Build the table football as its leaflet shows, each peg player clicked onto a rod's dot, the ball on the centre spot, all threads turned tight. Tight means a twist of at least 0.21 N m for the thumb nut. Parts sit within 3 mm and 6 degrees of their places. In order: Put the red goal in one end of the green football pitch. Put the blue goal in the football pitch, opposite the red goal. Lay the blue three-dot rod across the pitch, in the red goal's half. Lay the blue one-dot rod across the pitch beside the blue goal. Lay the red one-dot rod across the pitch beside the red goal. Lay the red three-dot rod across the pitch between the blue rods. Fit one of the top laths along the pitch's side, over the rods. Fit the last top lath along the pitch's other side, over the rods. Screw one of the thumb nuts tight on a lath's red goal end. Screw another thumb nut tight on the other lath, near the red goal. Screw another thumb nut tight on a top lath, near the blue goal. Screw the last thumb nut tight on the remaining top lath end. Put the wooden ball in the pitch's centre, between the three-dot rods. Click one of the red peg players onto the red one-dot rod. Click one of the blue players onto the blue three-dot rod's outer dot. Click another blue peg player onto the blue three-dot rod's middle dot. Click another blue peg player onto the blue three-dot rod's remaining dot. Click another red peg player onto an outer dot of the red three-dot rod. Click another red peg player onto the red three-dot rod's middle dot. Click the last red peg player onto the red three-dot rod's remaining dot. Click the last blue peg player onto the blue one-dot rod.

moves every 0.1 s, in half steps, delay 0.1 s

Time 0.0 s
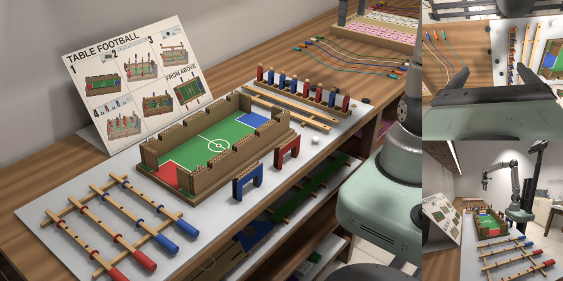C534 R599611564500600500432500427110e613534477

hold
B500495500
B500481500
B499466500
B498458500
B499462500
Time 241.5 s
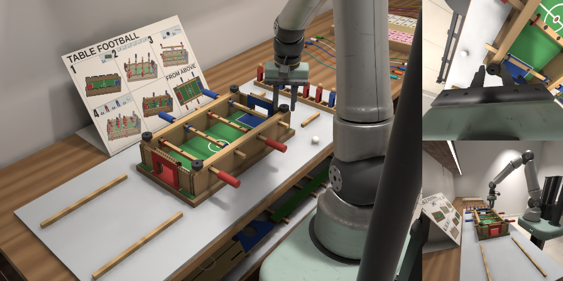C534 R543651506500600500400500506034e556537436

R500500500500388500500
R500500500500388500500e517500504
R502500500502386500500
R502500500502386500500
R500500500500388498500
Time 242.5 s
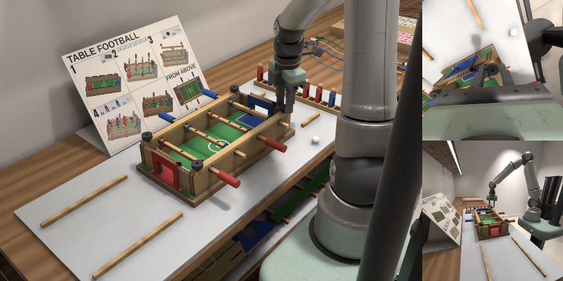C534 R543651506500600500549500413034e562537437

R500500500500484500500
R500500500500496500493
hold
hold
hold
R500500500500546500500
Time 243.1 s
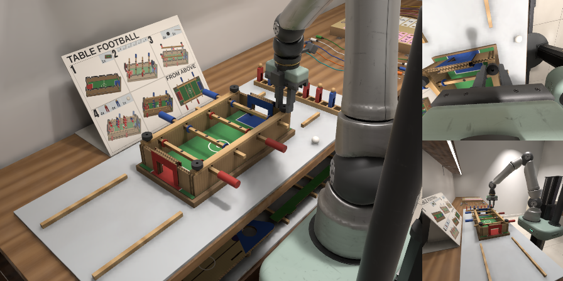C534 R543651506500600500563500423027e563537437

R500500500500592500500
R500500500500608500500
R500500500500608500500
R500500500500608500500
R500500500500608500500
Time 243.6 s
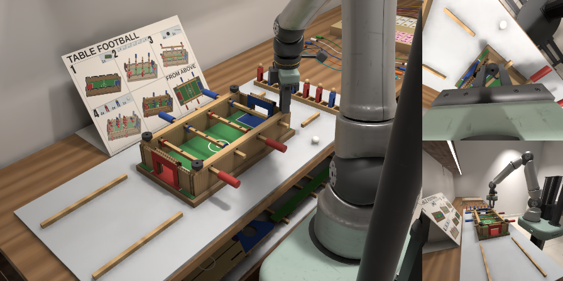C534 R543651506500600500493500400027e560537436

R500500500500610500500
R500500502500610500500
R500500502500610500500
R500500502500608500500
R500500502500608500500
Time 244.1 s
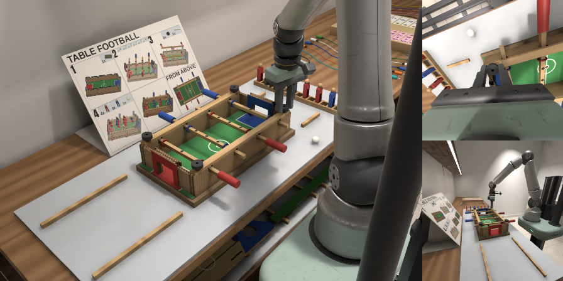C534 R543651506500600500411500455027e557537436

R500500502500610500500
R500500502500610500500e498500498
R500500502500608500500
R500500502500608500500
R500500502502608500500
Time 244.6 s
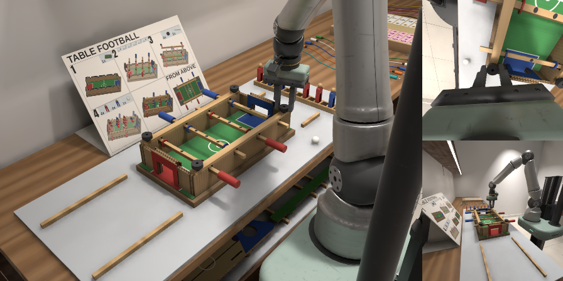C534 R543651506500600499416500554027e555537436

R500500502502610500500
R500500502500610500500
R500500502500610500500
R500500500500610500504
R500500500500610500500
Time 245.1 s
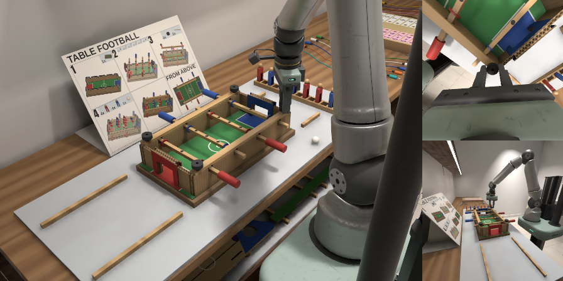C534 R543651506500600500503500600027e552537435

R500500500500604500504
R500500500500574500504
R500500500500540500500
R500500500500518500504
hold
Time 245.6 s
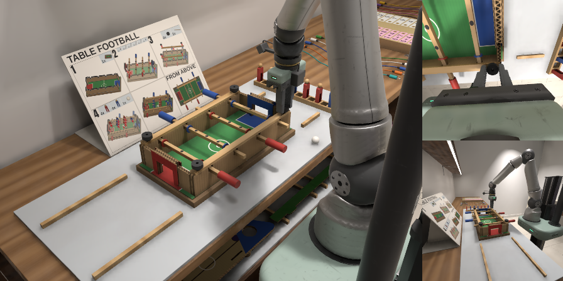C534 R543651506500600500571500570028e550538435

hold
R500500500500500500510
R500500500500500500507
hold
hold
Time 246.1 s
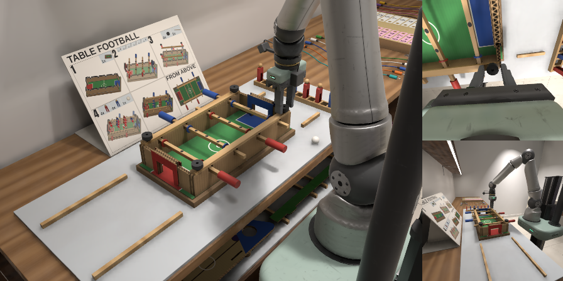C534 R543651506500600500573500569037e550538435

hold
hold
R502482500
R508466497
R534464487500498500500
R563474477500494500503
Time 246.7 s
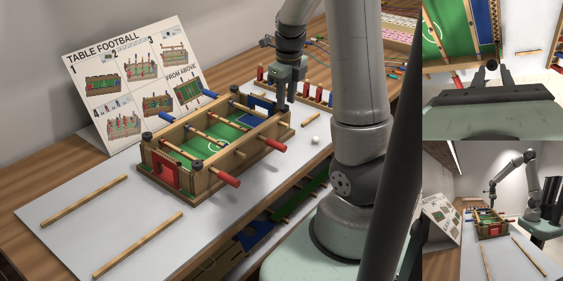C534 R544647505500600500573500569034e551537432

R583504470500492500500
R584538468500492500500
R561564477500494500500
R534574487
R515564494
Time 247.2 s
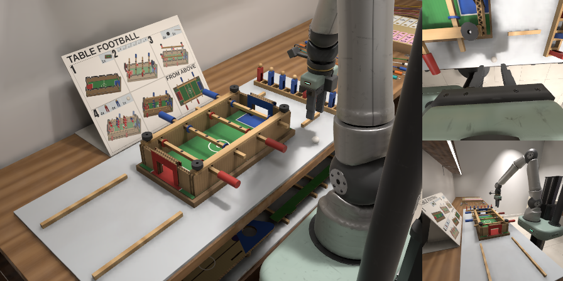C534 R563655498499600500568500573037e556535430

R508544497
R502522500
hold
hold
hold
